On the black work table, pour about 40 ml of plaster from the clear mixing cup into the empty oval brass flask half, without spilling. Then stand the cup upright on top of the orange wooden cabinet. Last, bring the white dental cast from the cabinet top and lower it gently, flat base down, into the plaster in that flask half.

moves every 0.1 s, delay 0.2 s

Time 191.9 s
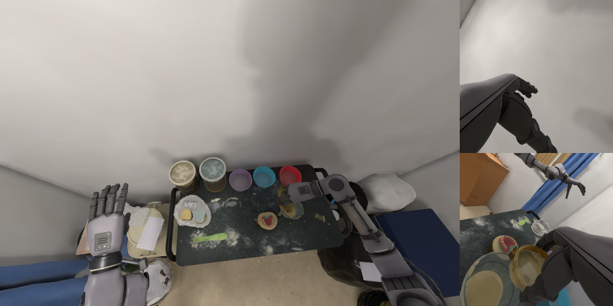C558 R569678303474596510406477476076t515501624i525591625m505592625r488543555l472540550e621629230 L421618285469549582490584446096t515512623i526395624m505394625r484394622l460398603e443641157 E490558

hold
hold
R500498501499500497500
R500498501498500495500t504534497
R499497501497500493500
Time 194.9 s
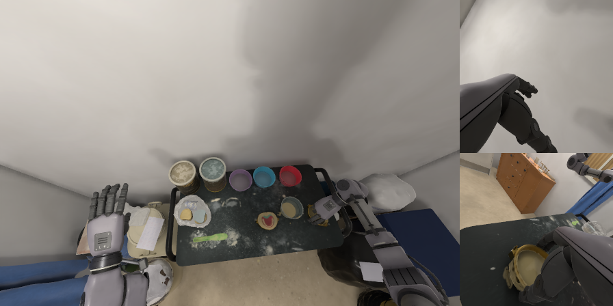C558 R614701290500600500417500444076t515501624i525591625m505592625r488543555l472540550e622627233 L421618285469549582490584446096t515512623i526395624m505394625r484394622l460398603e443641157 E490558

hold
R500501501
R500503501
R500504501501500500500
R500505500t501534497
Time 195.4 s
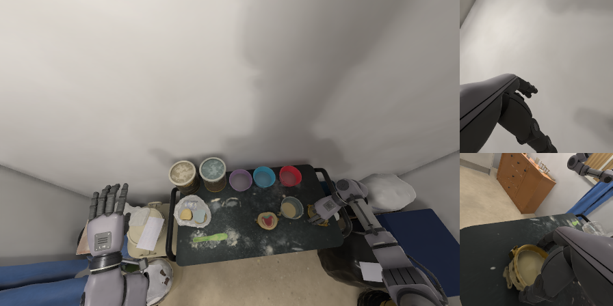C558 R614702290500600500417500444076t515501624i525591625m505592625r488543555l472540550e621628233 L421618285469549582490584446096t515512623i526395624m505394625r484394622l460398603e443641157 E490558

R500505500
R500505501
R500499500
hold
hold
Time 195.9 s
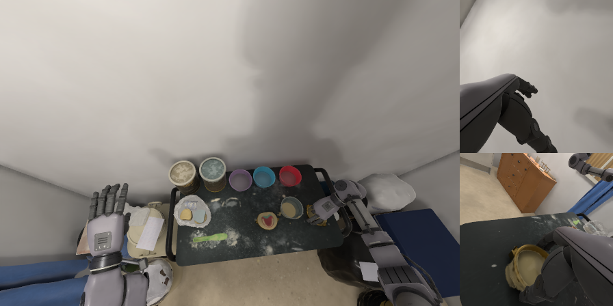C558 R614704291500600500417500444076t514501624i525591625m505592625r488543555l472540550e620629233 L421618285469549582490584446096t515512623i526395624m505394625r484394622l460398603e443641157 E490558

R500499501
hold
hold
hold
hold
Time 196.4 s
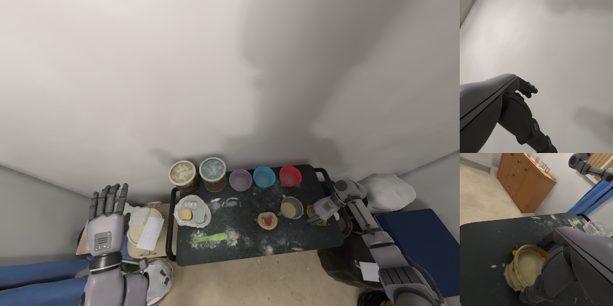C558 R614704290500600500417500444076t514501624i525591625m505592625r488543555l472540550e620629233 L421618285469549582490584446096t515512623i526395624m505394625r484394622l460398603e443641157 E490558

hold
hold
hold
R500500500t503530498i499482500m500484499
Rt501514501i500492501m500493500
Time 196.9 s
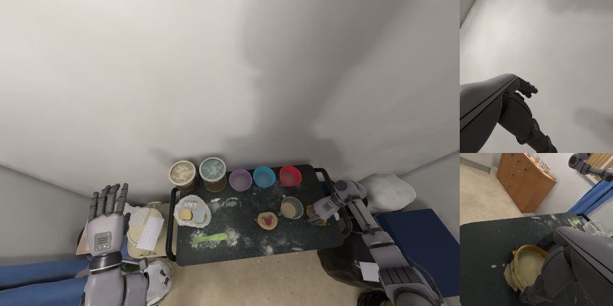C558 R614704290500600500417500444076t514501624i525591625m505592625r488543555l472540550e620629233 L421618285469549582490584446096t515512623i526395624m505394625r484394622l460398603e443641157 E490558

Rt499500500i500501500m500501500
Rt500499500
Ri500501500m500501500
Rt500501500i500501500m500501500
Rt500499500i500502500m500502500
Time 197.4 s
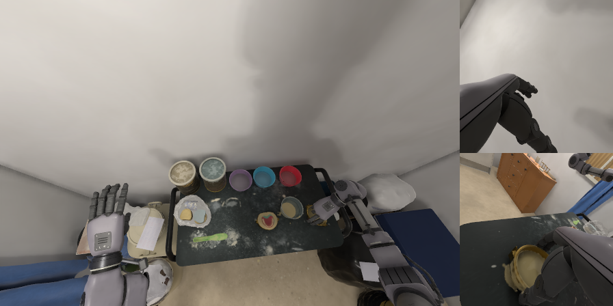C558 R614704290500600500417500444080t514498624i525593625m505594625r488543555l472540550e620629233 L421618285469549582490584446096t515512623i526395624m505394625r484394622l460398603e443641157 E490558

Rt500495500i500505500m500505500r500499502l500499501
Rt501493500i501507500m500508500r500499505l500499504
Rt501491499i501507500m500510500r500499506
Ri500505500r500499505l500499505
Ri500504499r500499505l500499505
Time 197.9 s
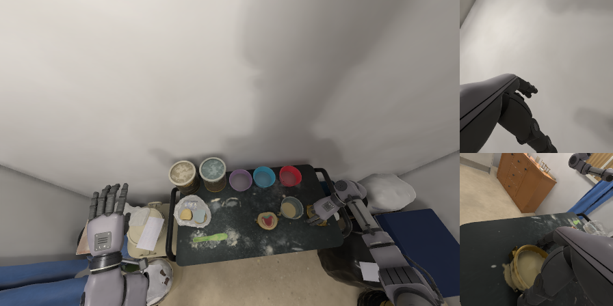C558 R614704290500600500417500444096t515491624i525601625m505602625r488542560l473539553e620629233 L421618285469549582490584446096t515512623i526395624m505394625r484394622l460398603e443641157 E490558

Ri500503499r500499504
Rr500499503l500499503
Rr500499502
Rl500500501
hold
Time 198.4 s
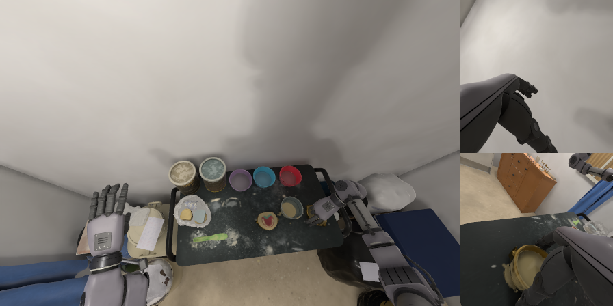C558 R614704290500600500417500444096t515488623i526606624m505606625r489540565l473537559e620629233 L421618285469549582490584446096t515512623i526395624m505394625r484394622l460398603e443641157 E490558

hold
hold
hold
hold
hold
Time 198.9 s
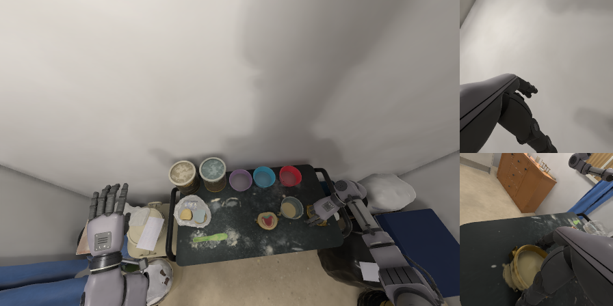C558 R614704290500600500417500444096t515488623i526606624m505606625r489540566l473538559e620629233 L421618285469549582490584446096t515512623i526395624m505394625r484394622l460398603e443641157 E490558

hold
hold
hold
hold
hold
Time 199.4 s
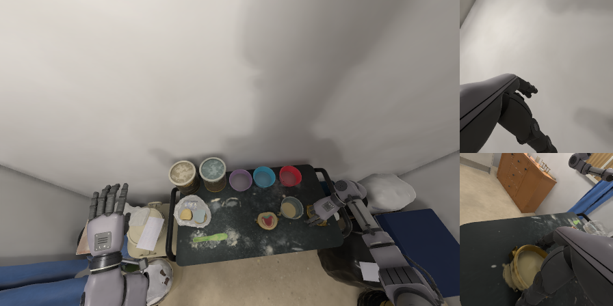C558 R614704290500600500417500444096t515488623i526606624m505606625r489540566l473538559e620629233 L421618285469549582490584446096t515512623i526395624m505394625r484394622l460398603e443641157 E490558

R500494500
R500485500
R501477501
R501473500
R500465500500501500500
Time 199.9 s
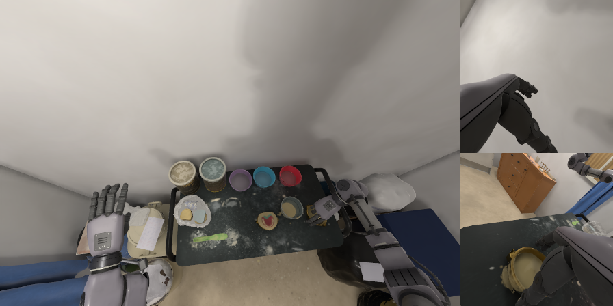C558 R614699290500600501417500444096t515488623i526606624m505606625r489540566l473538559e624626232 L421618285469549582490584446096t515512623i526395624m505394625r484394622l460398603e443641157 E490558

R500457500499501500500
R499455502497505500500
R497457505494510499500
R495467506491513498500
R495478508490515497500
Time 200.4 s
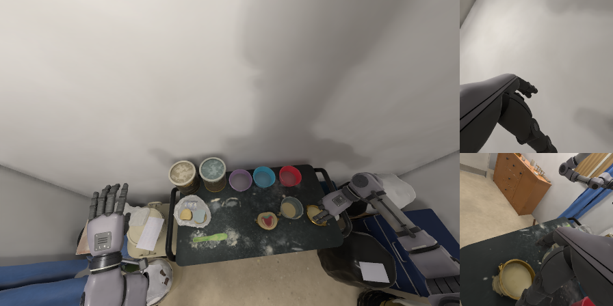C558 R613678291501600497413500451096t515488623i526606624m505606625r489540566l473538559e637608231 L421618285469549582490584446096t515512623i526395624m505394625r484394622l460398603e443641157 E490558

R495487508490517497500
R495489508489517496500
R495490508489517496500
R494492508490516497500
R496495507490516499500
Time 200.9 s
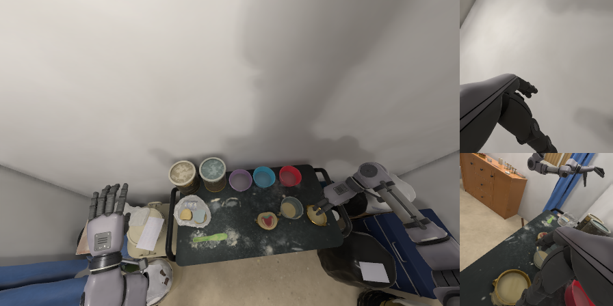C558 R611669295504597477402499478096t515488623i526606624m505606625r489540566l473538559e636609236 L421618285469549582490584446096t515512623i526395624m505394625r484394622l460398603e443641157 E490558

R496498507489517500500
R496500508489517500500
R496501508490516500500
R496501507490516501500
R496501507489517501500
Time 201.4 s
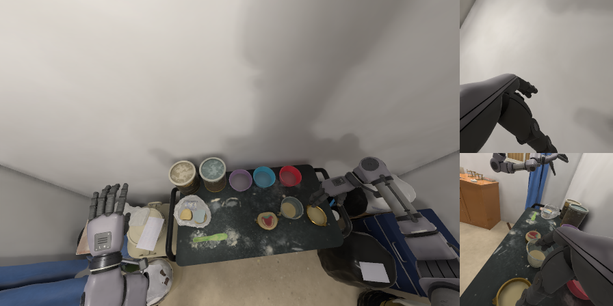C558 R608668298496591459400499507096t515488623i526606624m505606625r489540566l473538559e633613239 L421618285469549582490584446096t515512623i526395624m505394625r484394622l460398603e443641157 E490558

R497501507489517502500
R497501508490517503500
R497501507490517504500
R497501506491517504500
R497501506491517505500
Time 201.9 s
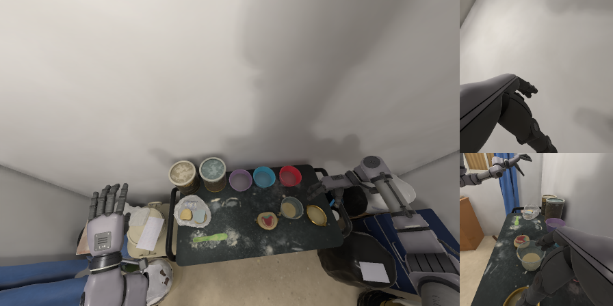C558 R606668301478581446407499537096t515488623i526606624m505606625r489540566l473538559e630615242 L421618285469549582490584446096t515512623i526395624m505394625r484394622l460398603e443641157 E490558

R498501506491517505500
R497503507491517506500
R497506506491516506500
R497509505492516507500
R497512505493517508500
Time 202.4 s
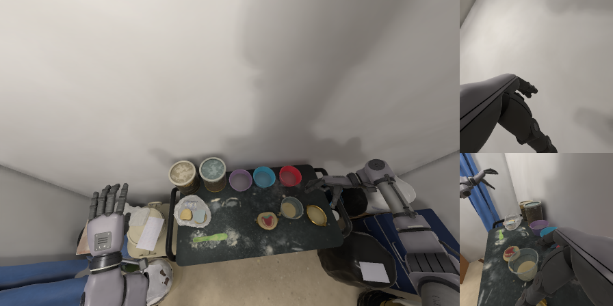C558 R603669304454569444423499563096t515488623i526606624m505606625r489540566l473538559e630615242 L421618285469549582490584446096t515512623i526395624m505394625r484394622l460398603e443641157 E490558

R498515505493517508500
R497516505493517508500
R497514505494516508500
R497514504495515507500
R498511503496511505500
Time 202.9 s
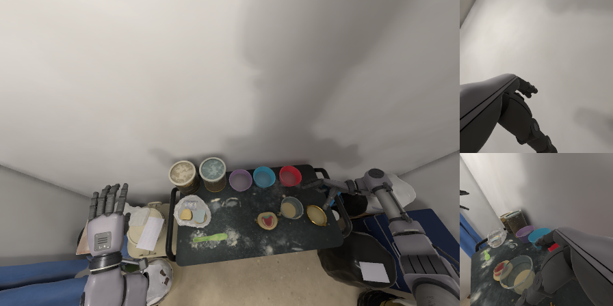C558 R601675307429553454445499583096t515488623i526606624m505606625r489540566l473538559e628618240 L421618285469549582490584446096t515512623i526395624m505394625r484394622l460398603e443641157 E490558

R499508502497508504500
R499504501498505503500
hold
hold
hold
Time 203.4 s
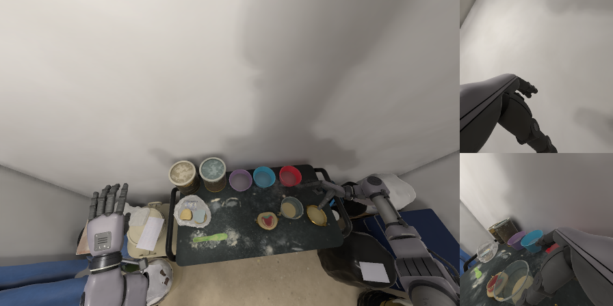C558 R600678308420546461456500590096t515488623i526606624m505606625r489540566l473538559e627620238 L421618285469549582490584446096t515512623i526395624m505394625r484394622l460398603e443641157 E490558

hold
Rt500496498i501506497m500503498r500500502
Rt500487494i502518490m500512494r500503518l500499510
Rt500480488i502522485m500521486r498533544l498513535
Rt500480486i502521484m500521484r494572542l490551543
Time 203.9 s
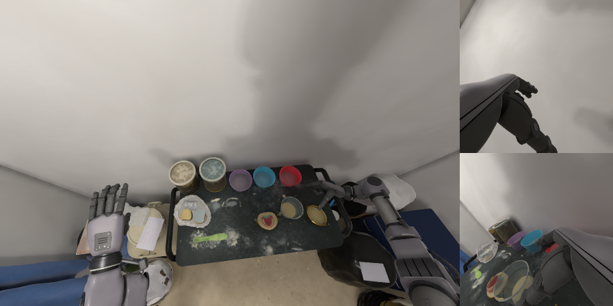C558 R600678308421547461456500590096t515483621i526610623m505610623r489539570l473537561e627620238 L421618285469549582490584446096t515512623i526395624m505394625r484394622l460398603e443641157 E490558

Rt500486489i502513486m500513488r493587517l483584516
Ri501507492m500509492r494561496l485572492
Rr497529488
Rr499510493l498510489
R499501499t500503502i500497503m500497503r500499502l501496504
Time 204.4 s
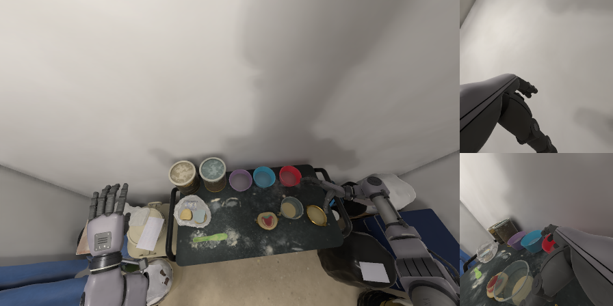C558 R600678308421547461456500590096t515463607i529632605m505632606r482628606l457618590e627620238 L421618285469549582490584446096t515512623i526395624m505394625r484394622l460398603e443641157 E490558

R495505497t500507504i499493506m500493506r501493507
R489510493t500508508i499490508m500490509r501489510
R481516489i499492507m500490508r500495504
R477520486500500499500t500505505m500495504r500496503
R475521484t500503502i500496504m500496503r500498502
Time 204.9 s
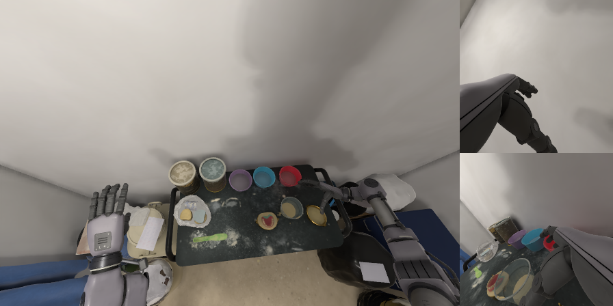C558 R595682306421547461456500590096t515470614i528623612m505624614r482622612l458613595e626622236 L421618285469549582490584446096t515512623i526395624m505394625r484394622l460398603e443641157 E490558

R476520484t500503502i500499500m500499500
R478518486t500499499i500499500m500500501r500499500
R481514488t500501500i500498501r500499500
R486510491t500504502i500495503m500498501
R490506493t500496498i500501500m500499501r500501500
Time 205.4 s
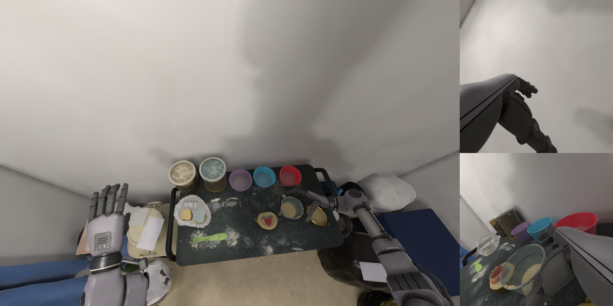C558 R584692298421547461456501590096t515475617i528620615m505621616r482620613l458613595e622628229 L421618285469549582490584446096t515512623i526395624m505394625r484394622l460398603e443641157 E490558

Rt500498499i500501500m500499500r500500501
R498501499
Rr500499500
Ri500499500
Ri500497502m500497503r500497503l501495504
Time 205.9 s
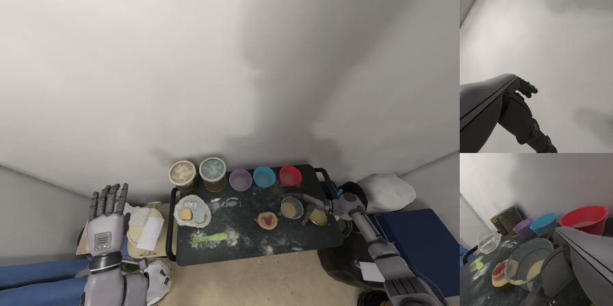C558 R581694296421547461456500590096t515474617i528620616m505620617r483620614l458613595e621629227 L421618285469549582490584446096t515512623i526395624m505394625r484394622l460398603e443641157 E490558

Rt501508504i499492504m500492503r501492503
Rt502514506i499492503m500492502r501492503l501495504
Rt501510504i499492503m500495503r501492503l501495503
Rt502515505i500497502m500497503r501492503l501495503
Rt502516505i500497502m500497503r501492502
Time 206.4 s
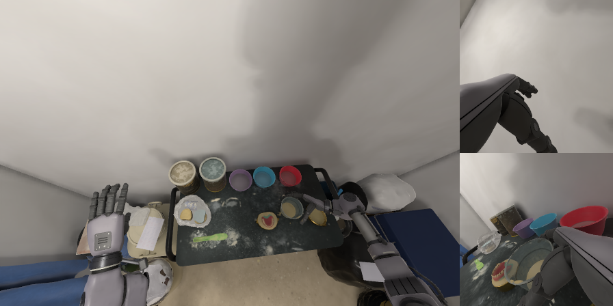C558 R581694296421547461456500590096t516485621i527611620m505612620r483611617l459607600e621629227 L421618285469549582490584446096t515512623i526395624m505394625r484394622l460398603e443641157 E490558

Rt502516505i500497502m500497503r501491502l501497502
Rt502516504i500497502m500496503r501493502
Rt502517502i500497502m500495502r501494502l501497502
Rt502517502m500493502r501494502
Rt502517502i499493503m500493502r501494502l501497502
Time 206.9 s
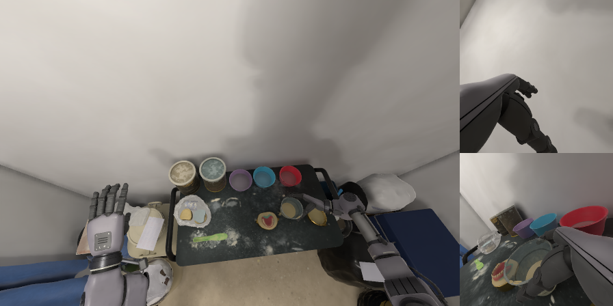C558 R581694296421547461456501590093t519502627i527612621m505607625r485599621l460601603e621629227 L421618285469549582490584446096t515512623i526395624m505394625r484394622l460398603e443641157 E490558

Rt502517501m500494502r501494501l501496502
Rm500493501r501493501l501495502
Ri499494502l501496502
Rm500494501l501497501
hold
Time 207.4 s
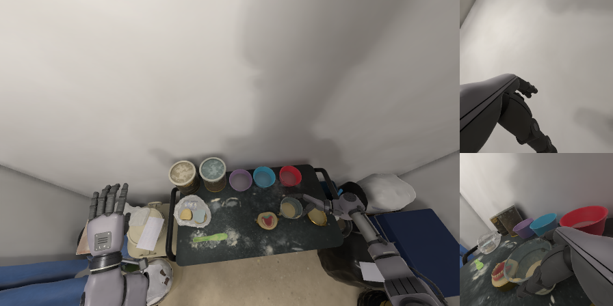C558 R581694296421547461456500590088t520504627i527611621m505604626r485595622l462595606e621629227 L421618285469549582490584446096t515512623i526395624m505394625r484394622l460398603e443641157 E490558

hold
hold
hold
hold
hold
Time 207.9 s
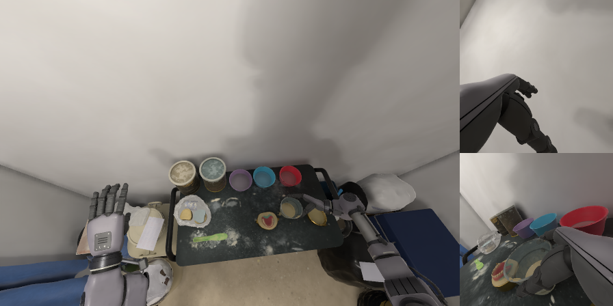C558 R581694296421547461456500590088t520505627i527611621m505604626r485595622l462593607e621629227 L421618285469549582490584446096t515512623i526395624m505394625r484394622l460398603e443641157 E490558

hold
hold
R500498500
R500491500
R500482501
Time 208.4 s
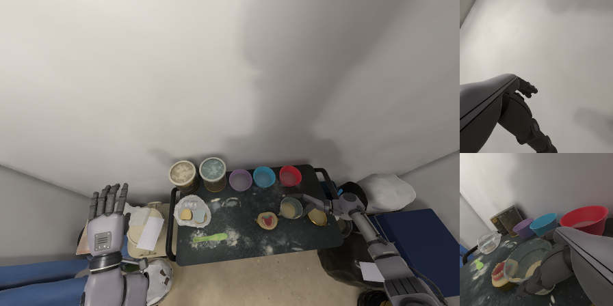C558 R581693296421547461456500590088t520505627i527611621m505604626r485595622l462593607e621629227 L421618285469549582490584446096t515512623i526395624m505394625r484394622l460398603e443641157 E490558

R501469502
R501459505501502500500
R499453511501506500500
R497453518500509501500
R495459523500512501500
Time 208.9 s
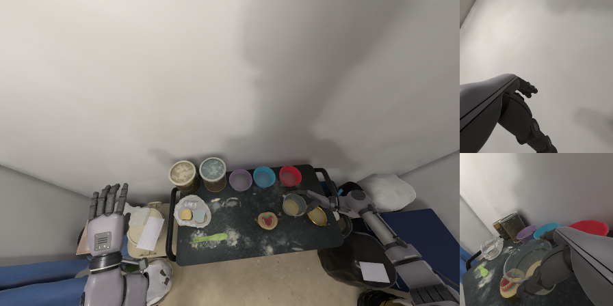C558 R581677299420548465459500591088t520505627i527611621m505604626r485595622l462593607e633616224 L421618285469549582490584446096t515512623i526395624m505394625r484394622l460398603e443641157 E490558

R495466525500513501500
R496476520501511501500
R498484515501507501500
R499492508500504500500
hold
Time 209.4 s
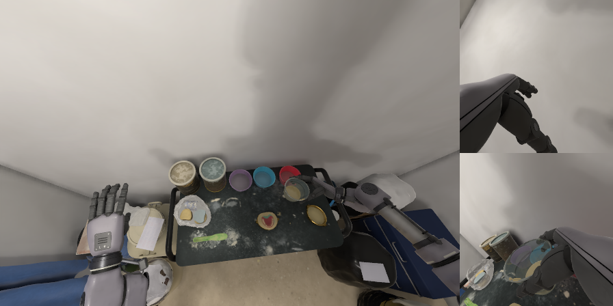C558 R578661310414548480477499597088t520505627i527611621m505604626r485595622l462593607e641603226 L421618285469549582490584446096t515512623i526395624m505394625r484394622l460398603e443641157 E490558

hold
hold
hold
hold
R500500500 B497502503
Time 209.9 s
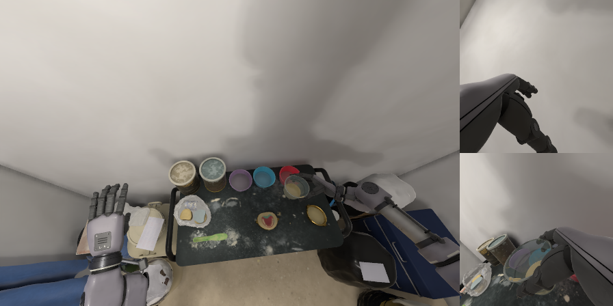C558 R578661311414548481478499598088t520505627i527611621m505604626r485595622l462593607e641602226 L421618285469549582490584446096t515512623i526395624m505394625r484394622l460398603e443641157 E490558

B491506508
B484510514
B477514519
B470517525
B465521530
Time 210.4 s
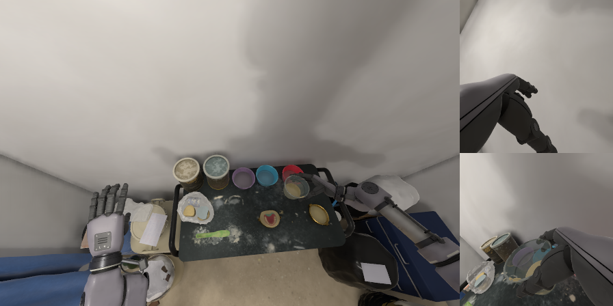C558 R572668300414548481478499597088t520505627i527611621m505604626r485595622l462593607e635609215 L414625273469549582490584446096t515512623i526395624m505394625r484394622l460398603e437648146 E490558

B459524535
B453528539
B448530543
B445532546
B441533550
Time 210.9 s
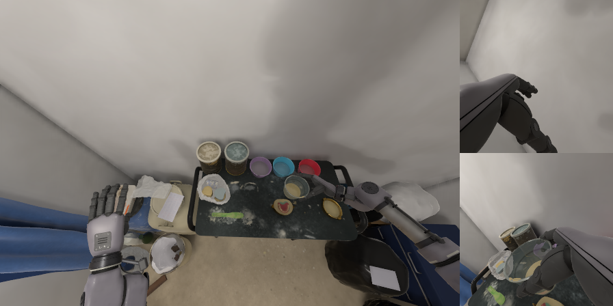C558 R570664299415548480476500597088t520505627i527611621m505604626r485595622l462593607e635605215 L413621270468549581490584446096t515512623i526395624m505394625r484394622l460398603e437644143 E490558

B439535552
B436536554
B435536554
B434537555
B434537556
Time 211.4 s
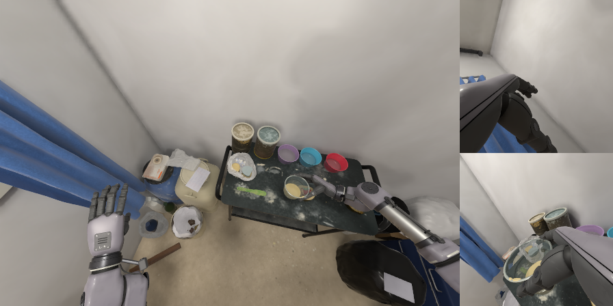C558 R569664296415548478475499597088t520505627i527611621m505604626r485595622l462593607e635605214 L413621265467549581491584446096t515512623i526395624m505394625r484394622l460398603e439644139 E490558

B435537556
B436536554
B440534550
B444532547
B447531545
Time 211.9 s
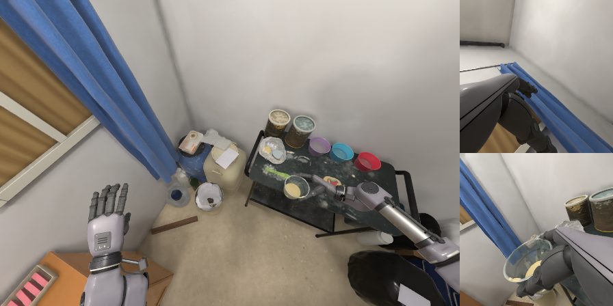C558 R570664306415548479476500597088t520505627i527611621m505604626r485595622l462593607e635605223 L413620276467549581491584446096t515512623i526395624m505394625r484394622l460398603e438643150 E490558

B451528541
B455526538
B462522532
B468519528
B474516523
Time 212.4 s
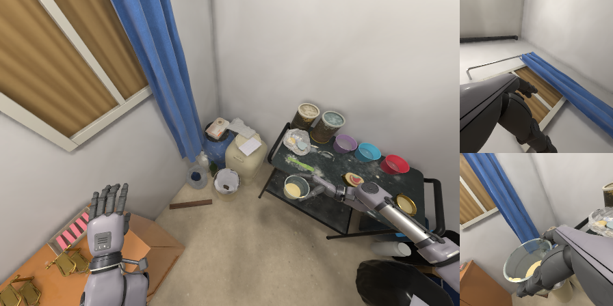C558 R570664305415548479476500597088t520505627i527611621m505604626r485595622l462593607e635605222 L414621277468549581490584446096t515512623i526395624m505394625r484394622l460398603e438644150 E490558

B481512517
B488508511
B494504505
B498504503
B498508506
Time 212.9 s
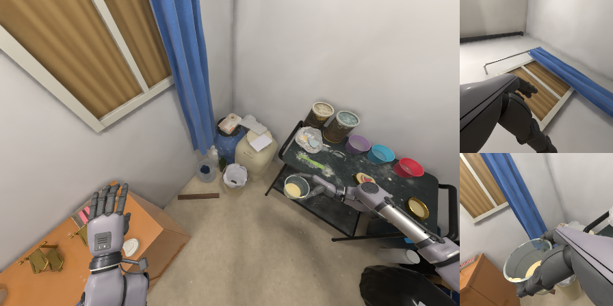C558 R574666305414548482479499598088t520505627i527611621m505604626r485595622l462593607e637607220 L417623280470549582489584446096t515512623i526395624m505394625r484394622l460398603e438646153 E490558

B496516513
B492525520
B490533526
B488540531
B486546536
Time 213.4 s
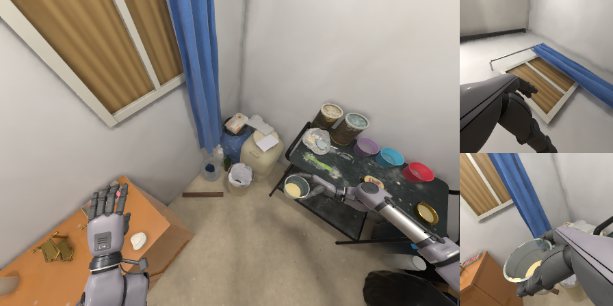C557 R571664307414548480477499597088t520505627i527611621m505604626r485595622l462593607e635605223 L414621280468549581490584446096t515512623i526395624m505394625r484394622l460398603e437644152 E490558

B484552541
B483556545
B481562549
B479565552
B478567553
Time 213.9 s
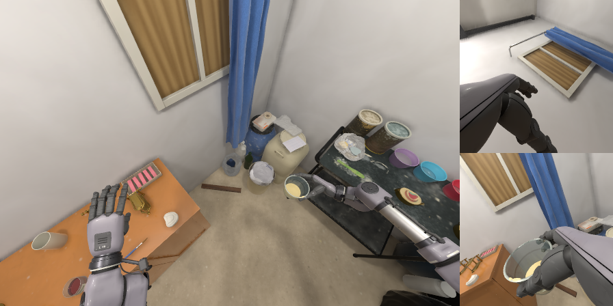C558 R565663306415548478475499597088t520505627i527611621m505604626r485595622l462593607e631605223 L408621275466548581491584446096t515512623i526395624m505394625r484394622l460398603e435644148 E490558

B477570556
B477572557
B477571557
B477571558
B477571557
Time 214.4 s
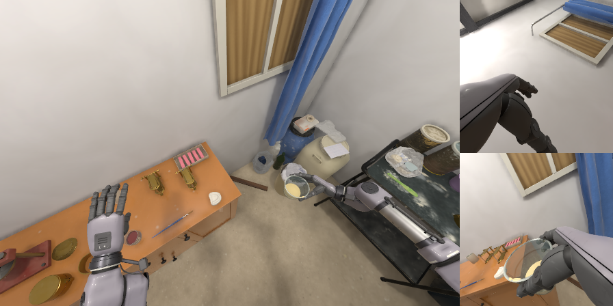C558 R564665304415548477474499597088t520505627i527611621m505604626r485595622l462593607e630606222 L408622271466548581492584446096t515512623i526395624m505394625r484394622l460398603e435645145 E490558

B478569555
B479565551
B480562549
B482556545
B484552542
